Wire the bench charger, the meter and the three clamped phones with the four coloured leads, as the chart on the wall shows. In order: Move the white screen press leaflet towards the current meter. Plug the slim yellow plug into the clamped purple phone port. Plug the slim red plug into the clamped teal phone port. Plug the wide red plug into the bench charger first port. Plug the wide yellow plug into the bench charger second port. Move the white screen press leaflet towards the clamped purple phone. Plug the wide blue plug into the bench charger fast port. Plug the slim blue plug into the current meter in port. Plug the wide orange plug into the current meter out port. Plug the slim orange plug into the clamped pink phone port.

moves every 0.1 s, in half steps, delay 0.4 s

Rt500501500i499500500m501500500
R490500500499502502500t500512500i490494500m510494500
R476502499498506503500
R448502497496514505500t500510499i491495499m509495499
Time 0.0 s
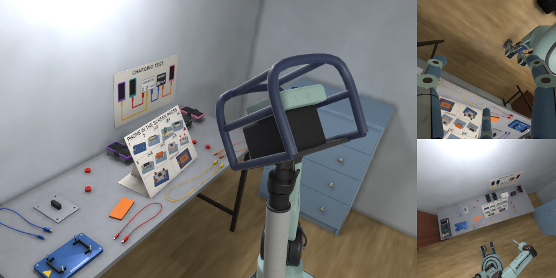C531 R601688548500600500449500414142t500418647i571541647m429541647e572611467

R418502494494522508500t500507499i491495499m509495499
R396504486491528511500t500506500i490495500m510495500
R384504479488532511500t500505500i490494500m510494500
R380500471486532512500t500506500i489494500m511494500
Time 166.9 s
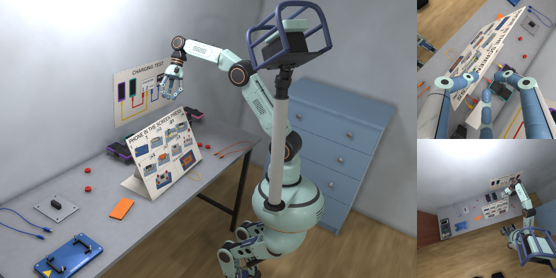C531 R477679644486588455404499528029t500478647i519511647m480512647e557633623

R480500484535426510500t500494503i508505504m493504504
R470510471531426506500
R461514459529424505500
R455520444526426503500
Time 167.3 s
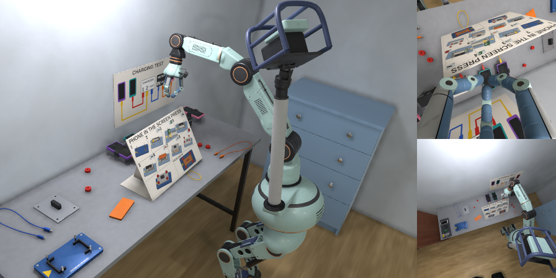C531 R476679645490597477405484473010t500485644i510506643m489507643e557631617

R456520437523432500500
R464516449517448501500
R478510467510466500500
R490504484504484501500
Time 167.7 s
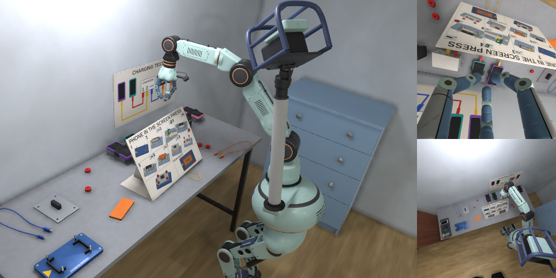C531 R469682638494600495437492423023t500481646i516510646m483510646e553632610

hold
hold
hold
hold
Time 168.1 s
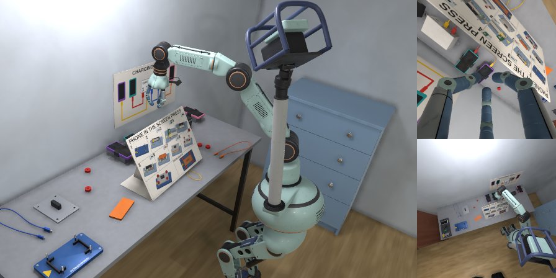C531 R462685629494600504467502406024t500480647i517510647m483510647e550633605

B500502500
B500505500
B500507500
B500509500
B500511500
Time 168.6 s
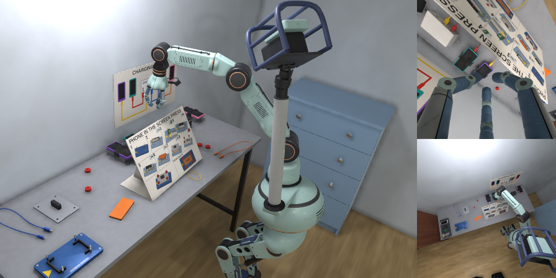C531 R462685628493600504467502406024t500480647i517510647m483510647e550633605

B500513500
B500516500
B500518500
B500520500
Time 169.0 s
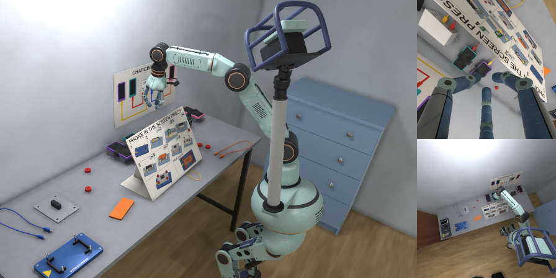C531 R460685626493600504467502406024t500480647i517510647m483510647e547633602

B500522500
B500524500
B500525500
B500527500
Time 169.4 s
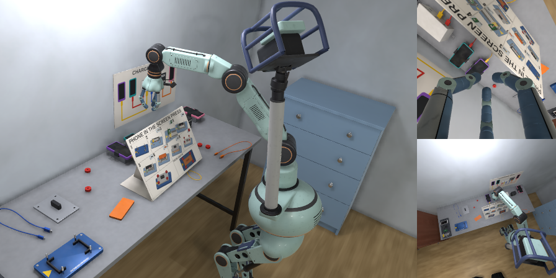C531 R456685620493600504467502406024t500480647i517510647m483510647e543633595

B500529500
B500530501
B500532501
B500533500
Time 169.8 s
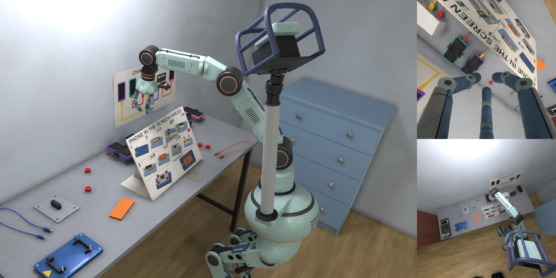C531 R450685611493600504467502406024t500480647i517510647m483510647e537633586

B499534500
B499535500
B500537500
B500538500
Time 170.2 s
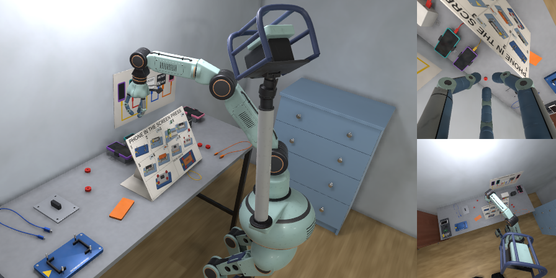C531 R442685600493600504467502405024t500480647i517510647m483510647e529633575

B500538500
B500539500
B500539500
B500539500
